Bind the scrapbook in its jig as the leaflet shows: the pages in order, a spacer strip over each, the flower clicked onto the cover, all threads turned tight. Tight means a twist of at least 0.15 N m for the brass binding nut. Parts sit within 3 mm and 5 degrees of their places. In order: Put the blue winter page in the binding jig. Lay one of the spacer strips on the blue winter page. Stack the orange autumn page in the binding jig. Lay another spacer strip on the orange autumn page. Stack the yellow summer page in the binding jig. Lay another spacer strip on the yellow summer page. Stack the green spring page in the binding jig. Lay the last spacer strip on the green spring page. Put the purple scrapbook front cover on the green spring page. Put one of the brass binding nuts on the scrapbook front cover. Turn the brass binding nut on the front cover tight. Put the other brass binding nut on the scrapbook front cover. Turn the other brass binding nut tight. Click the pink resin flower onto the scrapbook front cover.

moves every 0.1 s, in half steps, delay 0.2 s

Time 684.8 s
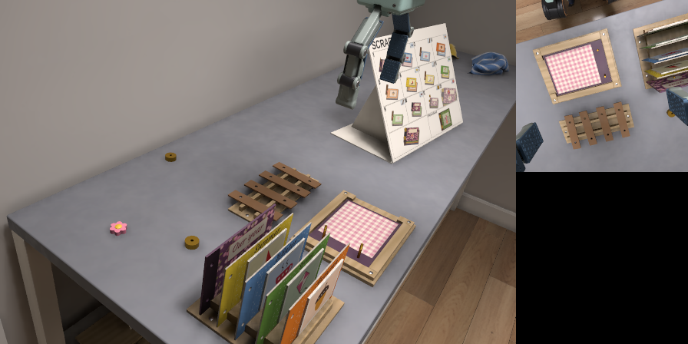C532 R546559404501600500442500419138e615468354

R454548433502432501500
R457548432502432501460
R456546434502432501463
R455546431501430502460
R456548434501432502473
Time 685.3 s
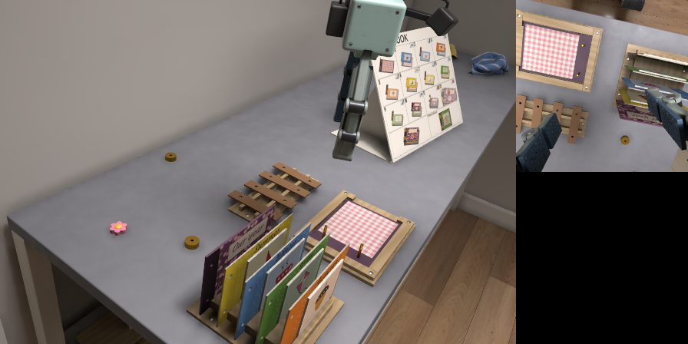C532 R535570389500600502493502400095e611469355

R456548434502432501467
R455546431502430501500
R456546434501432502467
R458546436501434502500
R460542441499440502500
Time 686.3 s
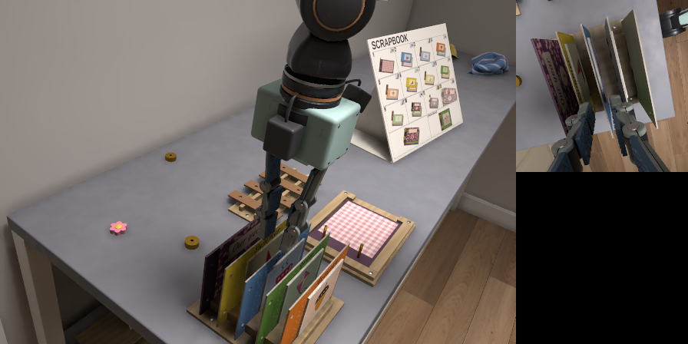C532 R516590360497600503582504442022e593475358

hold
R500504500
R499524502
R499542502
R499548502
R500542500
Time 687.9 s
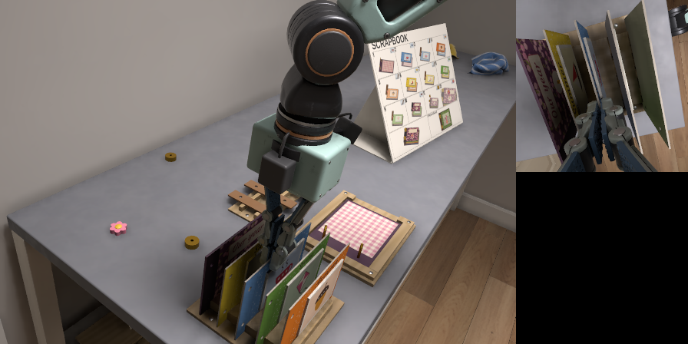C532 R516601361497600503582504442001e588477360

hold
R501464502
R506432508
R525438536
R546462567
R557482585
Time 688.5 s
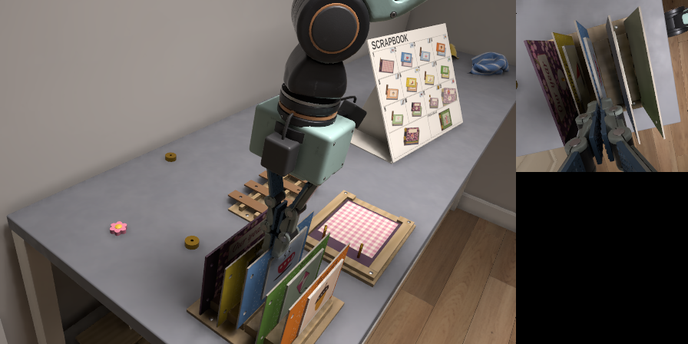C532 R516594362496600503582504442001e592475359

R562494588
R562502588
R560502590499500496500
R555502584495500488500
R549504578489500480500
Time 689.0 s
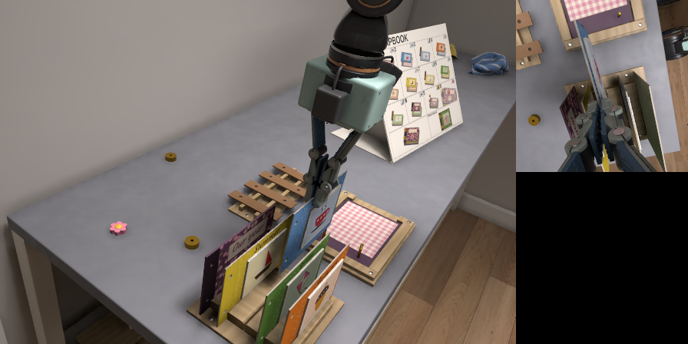C532 R532589383496600502582504442001e605471360

R537506562482500474500
R528508549480500469500
R524512542481500470500
R524514542481500470500
R526516541480500469500
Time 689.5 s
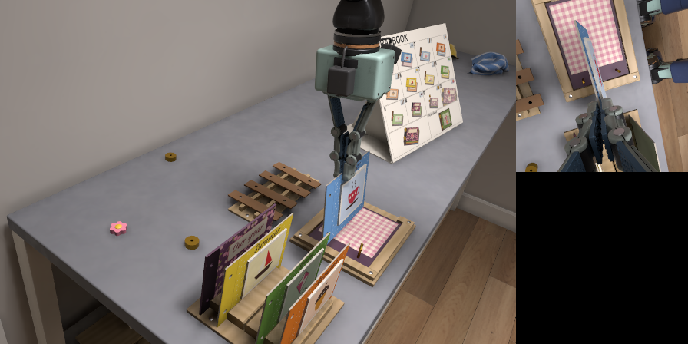C532 R544590402515598488580481443001e599476372

R525520542480498469500
R526522541480498469500
R527524539480500469500
R523532536480500469500
R518540532479500471500
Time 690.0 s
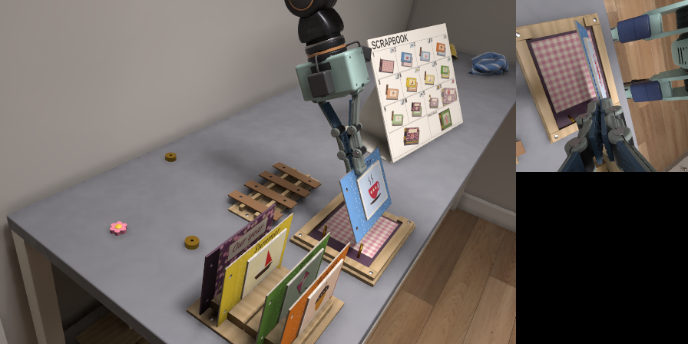C532 R551594414542585470570448451001e584492391

R506552523482500474500
R494556513489498480500
R493548504495498488500
R496532499
R500516500
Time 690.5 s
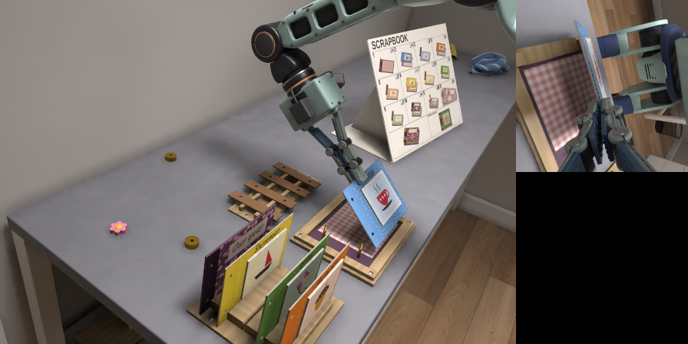C532 R554606421562566456554425462001e571517404

R500506500499500502500
hold
hold
R501500498499500502510
R502498499499500502511
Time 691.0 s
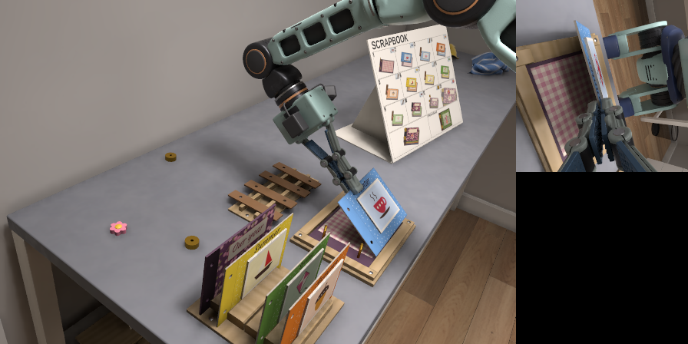C532 R554610421564563456552423463001e569522405

R500498500
R497504503499500502511
R490520506
R487536509500500500513
R487542509
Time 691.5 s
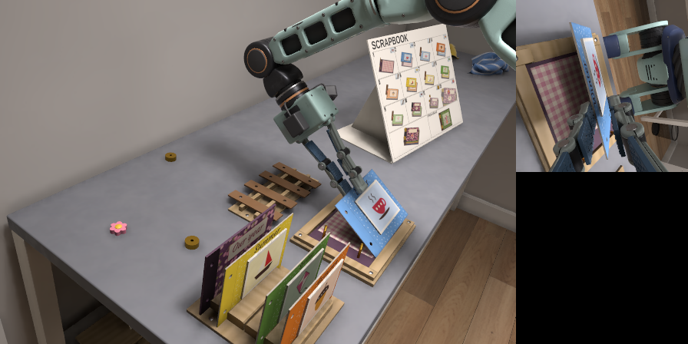C532 R554610421563564456553423464023e570522405

R490538507503500503507
R495522503509500513500
R501506498514500523507
R503496497520500526500
R502494499519502528510
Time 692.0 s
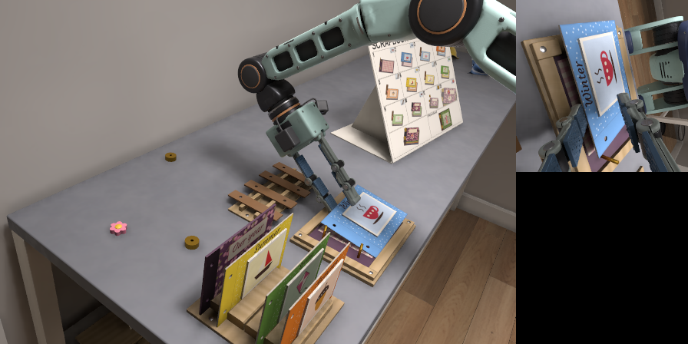C532 R551620423561567458555426462041e568527406

R502494499519502528500
R507496496519500528510
R510496493519500528500
R513496491520500526510
R517496490518500526500
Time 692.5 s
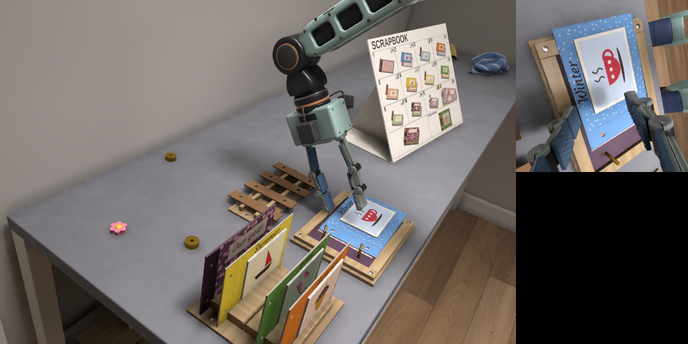C532 R552619422541587471571450450062e579504401

R518498486518500526509
R521498485520500526500
R521498485519500528509
R522498488517500528500
R520500489516500525500
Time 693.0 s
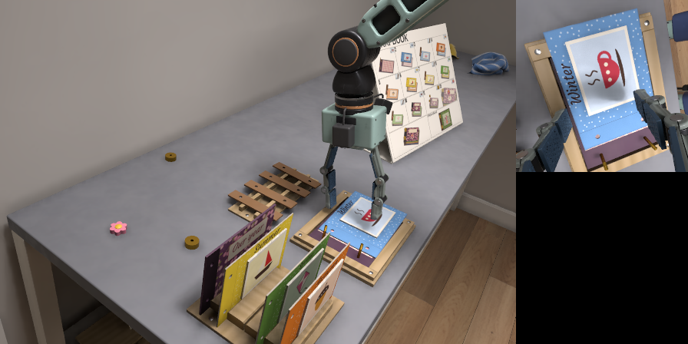C532 R557619419517598489580479444078e593486390

R510500493510500515500
R503500497
hold
hold
hold
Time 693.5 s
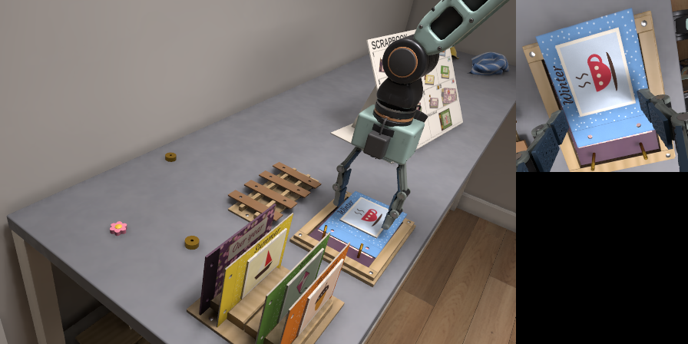C532 R561618416499600500582501443086e603478382

R504514499499498496500
R509530498
R505532497499498498500
R502522499
R500512500
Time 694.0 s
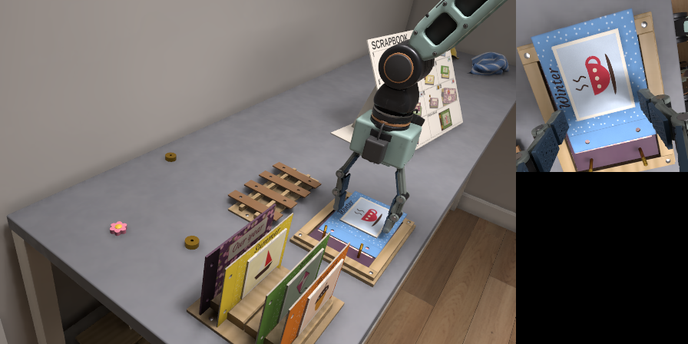C532 R562622416502600500582499444086e601480384

R500504500
hold
hold
R500502500501500498480
hold
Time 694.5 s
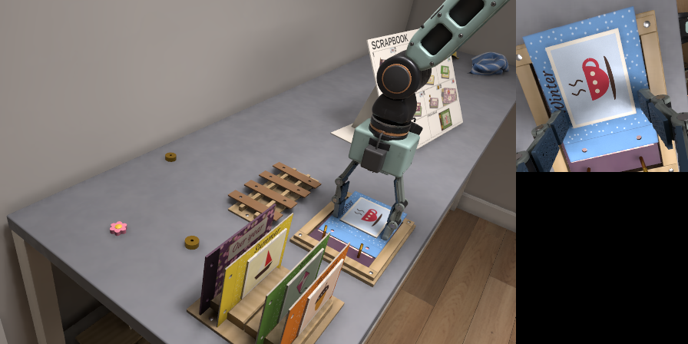C532 R562625416502600500583498444086e599482386

R500502500498500499500
hold
hold
hold
hold
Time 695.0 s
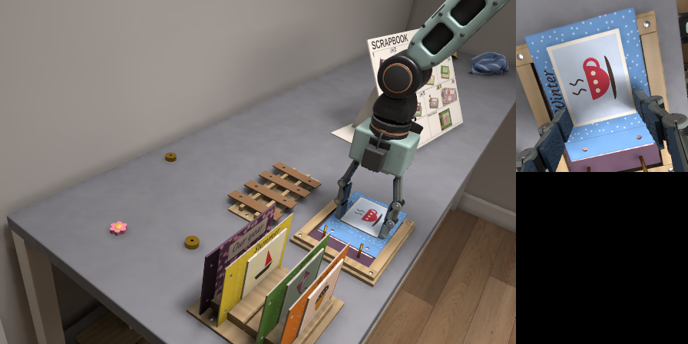C532 R562624416501600500583499444075e599481385

hold
R500490500
R498474499498502499500
R495460496499502502500
R495460496501502502500
R496476499501502502500
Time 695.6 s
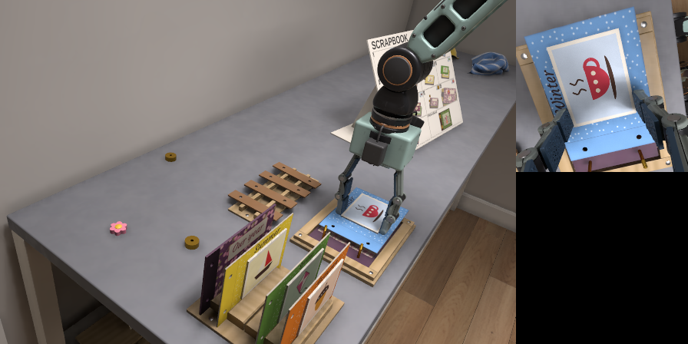C532 R562620416502600499582498443075e601480384

R498492499
R500500500
hold
hold
R490498485498500501500
R479498471495498503500
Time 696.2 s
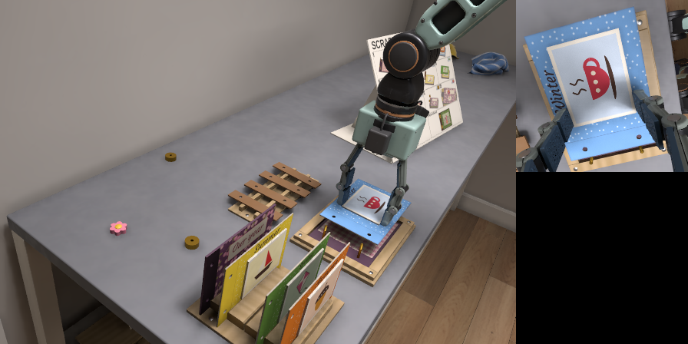C532 R561616415500600500582500443075e604477380

R480500474
R490502485
R495504495
R499508498
R500510500
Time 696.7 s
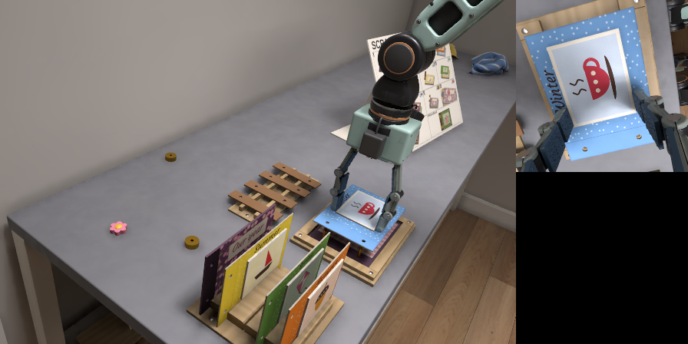C532 R557616410499600498582500443075e603477379

R500508500
hold
hold
R502500501
hold
hold
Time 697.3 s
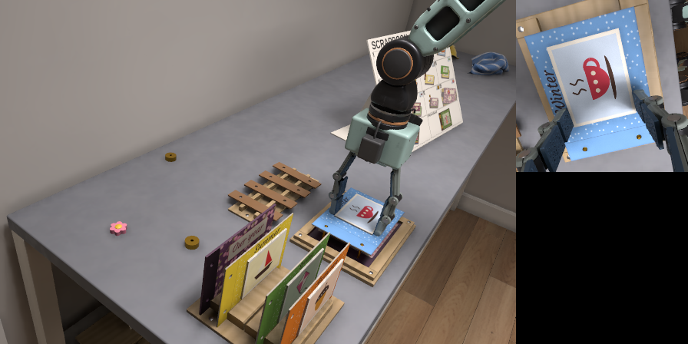C532 R557618410499600498582500443075e602478381

hold
R500512500
R500524500
R498530499
R500528500
R500518500
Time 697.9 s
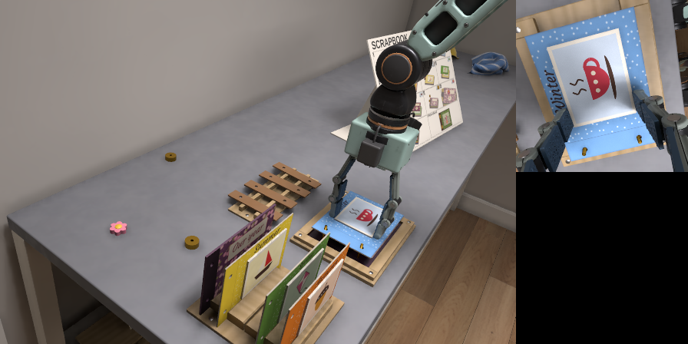C532 R557621410499600497582499443075e600480383

R500506500500500500511
hold
hold
hold
hold
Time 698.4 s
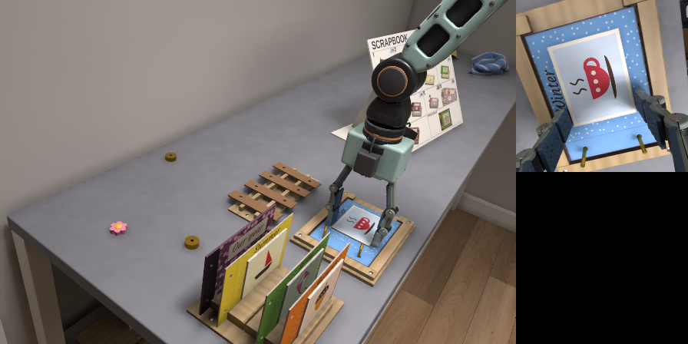C532 R557625410499600498582499443086e598481384

hold
R499472502
R493450504500500500508
R470454519
R443476534500500500514
R427492544
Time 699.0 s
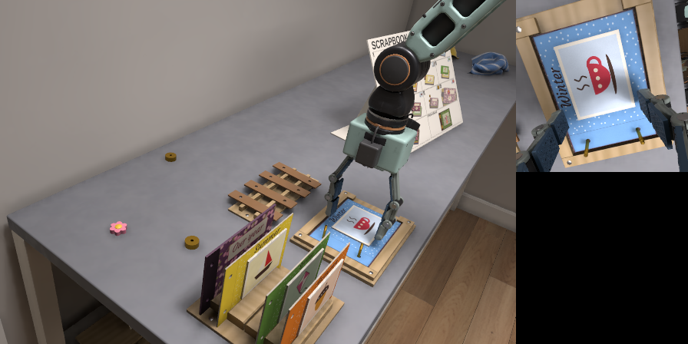C532 R556617411499600498582500443093e601479381

R422498547501502498511
R422504547502502499500
R422508547502500501512
R422508547502500501500
R423508545504502501509
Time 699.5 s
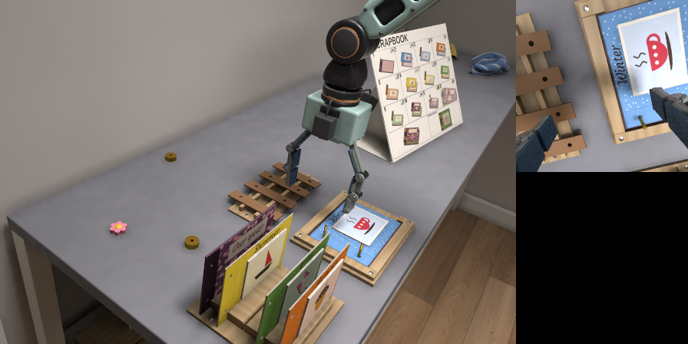C532 R538616422500600498582499443111e592486388

R435512538
R455512529
R477508516
hold
hold
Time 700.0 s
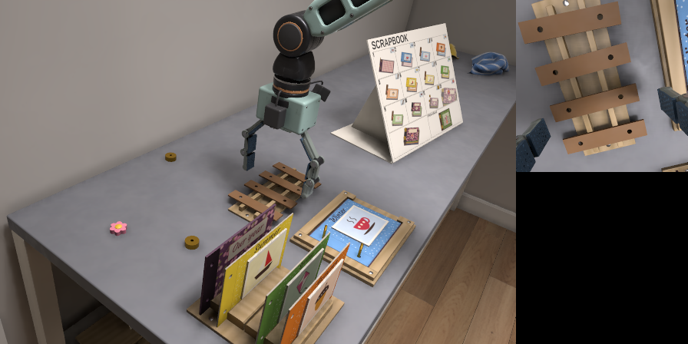C532 R520619433501600499582499442125e581498395

hold
hold
R500518500
R499538502
R499542502
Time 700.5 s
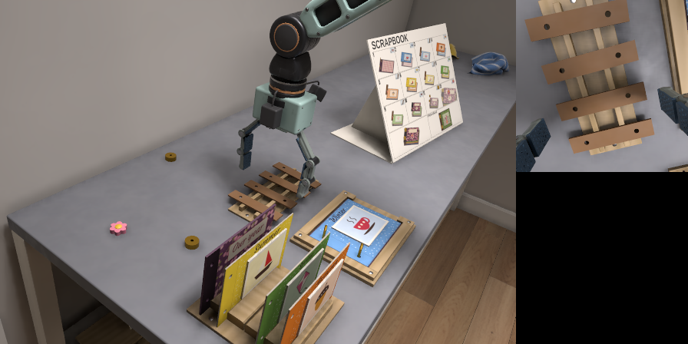C532 R519619434500600500582500442125e580499396

R500532500
R500518500
hold
hold
R500498500500500500480
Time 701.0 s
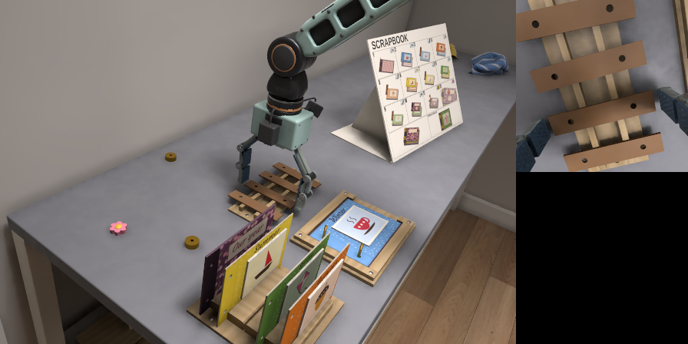C532 R519628434500600500581500442125e578503398

hold
hold
hold
hold
hold
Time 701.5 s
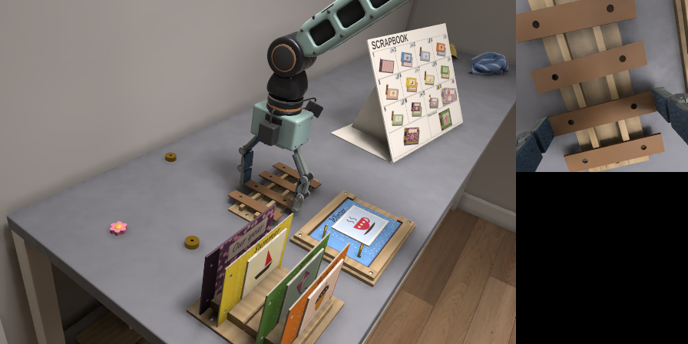C532 R519627434500600500581500442114e578503398

hold
hold
R508474494
R521452483
R546458463
R569478447
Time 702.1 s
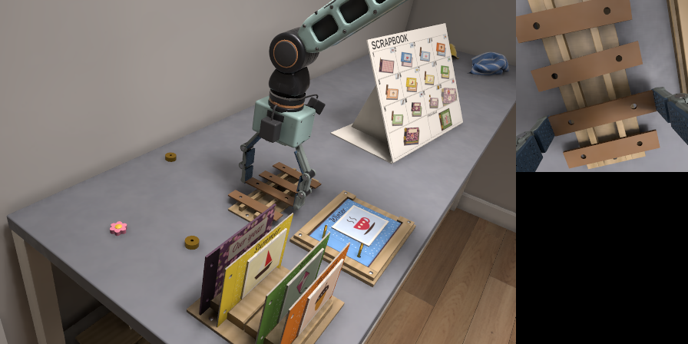C532 R521622432500600500582500442114e581498395

R581488440
R582492436
R582496436
R580496437
R571498445
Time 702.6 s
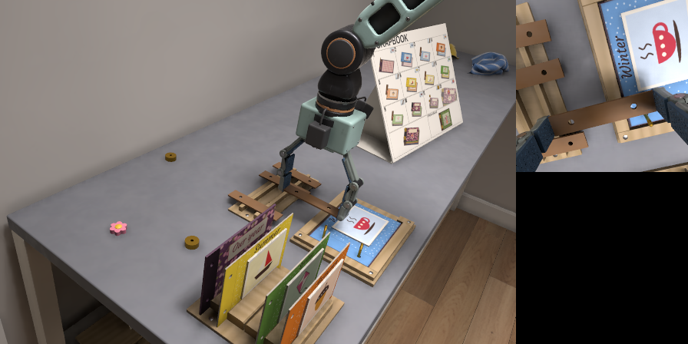C532 R542618416499600500581501442114e593483385

R559500454
R534500474
hold
hold
hold
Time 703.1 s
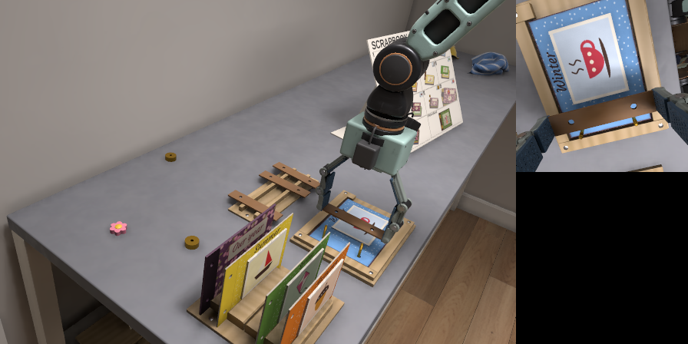C532 R555618406499600500581500442114e600478378

hold
R488506482501500498500
R476512466
R478510469
R486504482
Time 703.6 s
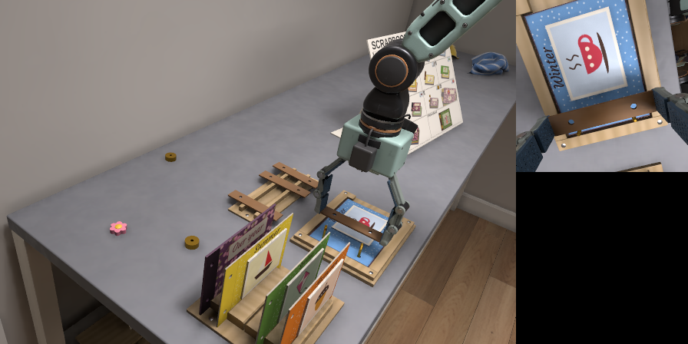C532 R552619402501600500581499442114e597479378

R494504492
R499508498
R500508500
R500508500
R500504500
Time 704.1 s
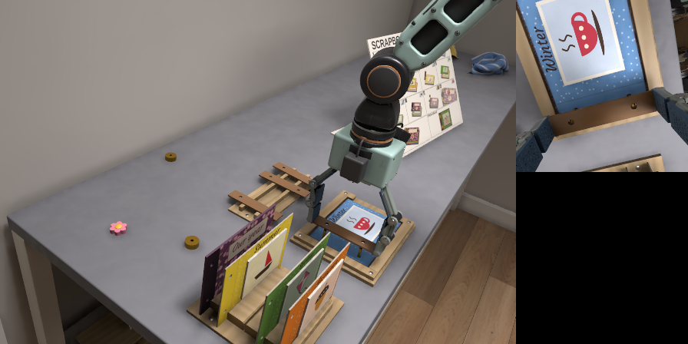C532 R550621400501600500581499442114e595479378

hold
hold
R500510500
R500520500
R500522500
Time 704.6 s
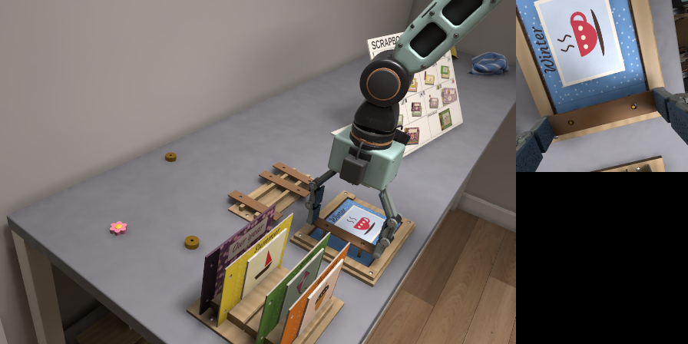C532 R550622400501600500581499442114e595480378

R500520500
hold
R500504500500500500511
hold
hold
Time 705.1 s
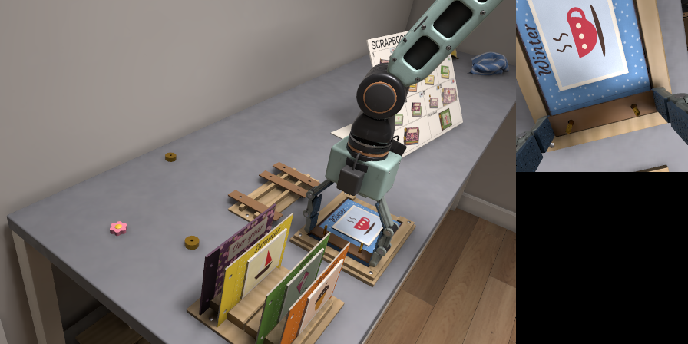C532 R550626400501600500582499442114e592482380

hold
hold
hold
R500468500e517482478
R499434498500500500487
R494416486
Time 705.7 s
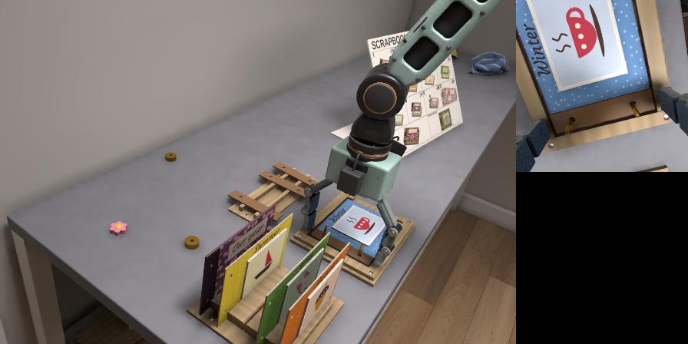C532 R550624400501600500581499442125e593481378

R489416472500500500469
R482412460501500502500
R479412450501500502468
R474424439
R467440424500500500467
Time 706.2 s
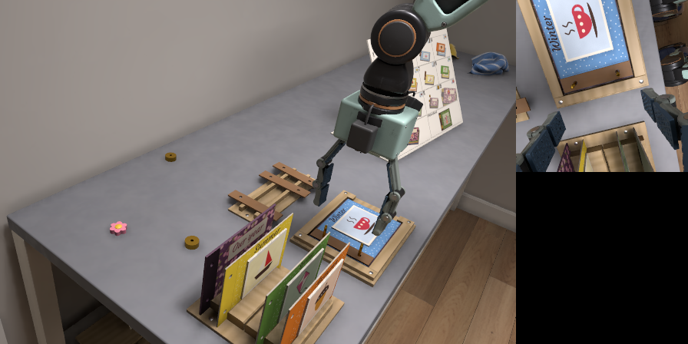C532 R547602393499600501581501442092e604473366

R461464410
R459484403499498502474
R459494403
R458496405499500502473
R461496410
